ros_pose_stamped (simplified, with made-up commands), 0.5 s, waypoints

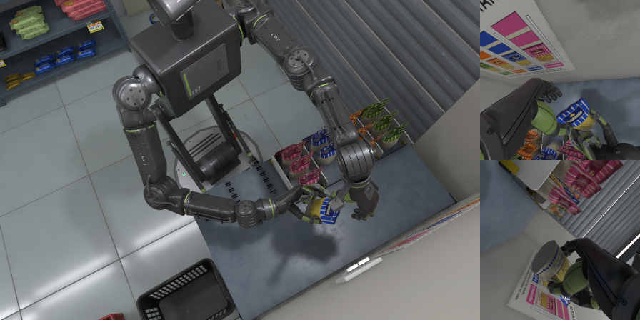R 619 13 188, 89 45 3, -45 89 -3, 60, tips 15 10 124, 24 84 125, 6 85 125, -10 40 65, -21 39 58. L 659 32 286, -25 -14 -96, -91 -31 28, 61, tips 15 -9 124, 21 -85 125, 4 -85 125, -13 -85 121, -28 -88 109. Base. Camera 686 -301 1170, -32 21 -92, 64 77 -4
right_pose: {position: {x: 0.6189, y: 0.0126, z: 0.1879}, orientation: {x: -0.173, y: 0.675, z: 0.154, w: 0.701}}
right_gripper: {position: 0.0599}
right_thumb: {thumb_x: 0.0154, thumb_y: 0.0098, thumb_z: 0.1243}
right_index: {index_x: 0.0239, index_y: 0.0843, index_z: 0.1253}
right_middle: {middle_x: 0.0065, middle_y: 0.0851, middle_z: 0.1254}
right_ring: {ring_x: -0.0096, ring_y: 0.0404, ring_z: 0.0651}
right_little: {little_x: -0.0213, little_y: 0.0391, little_z: 0.0583}
left_pose: {position: {x: 0.6588, y: 0.0324, z: 0.2864}, orientation: {x: 0.806, y: -0.574, z: -0.062, w: 0.132}}
left_gripper: {position: 0.0611}
left_thumb: {thumb_x: 0.0148, thumb_y: -0.0087, thumb_z: 0.1243}
left_index: {index_x: 0.0208, index_y: -0.0848, index_z: 0.1252}
left_middle: {middle_x: 0.0036, middle_y: -0.0849, middle_z: 0.1248}
left_ring: {ring_x: -0.0129, ring_y: -0.0851, ring_z: 0.1212}
left_little: {little_x: -0.0278, little_y: -0.0875, little_z: 0.1094}
base: {forward: 0.0000, left: 0.0000, turn_left: 0.000}

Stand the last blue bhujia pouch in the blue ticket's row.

right_pose: {position: {x: 0.6186, y: 0.0131, z: 0.1882}, orientation: {x: -0.173, y: 0.674, z: 0.154, w: 0.701}}
right_gripper: {position: 0.0581}
right_thumb: {thumb_x: 0.0152, thumb_y: 0.0109, thumb_z: 0.1242}
right_index: {index_x: 0.0238, index_y: 0.0839, index_z: 0.1253}
right_middle: {middle_x: 0.0064, middle_y: 0.0846, middle_z: 0.1253}
right_ring: {ring_x: -0.0097, ring_y: 0.0405, ring_z: 0.0652}
right_little: {little_x: -0.0210, little_y: 0.0391, little_z: 0.0583}
left_pose: {position: {x: 0.6441, y: 0.0269, z: 0.2474}, orientation: {x: 0.804, y: -0.576, z: -0.063, w: 0.133}}
left_gripper: {position: 0.0609}
left_thumb: {thumb_x: 0.0148, thumb_y: -0.0086, thumb_z: 0.1243}
left_index: {index_x: 0.0208, index_y: -0.0850, index_z: 0.1251}
left_middle: {middle_x: 0.0037, middle_y: -0.0851, middle_z: 0.1249}
left_ring: {ring_x: -0.0129, ring_y: -0.0853, ring_z: 0.1212}
base: {forward: 0.0000, left: 0.0002, turn_left: 0.000}
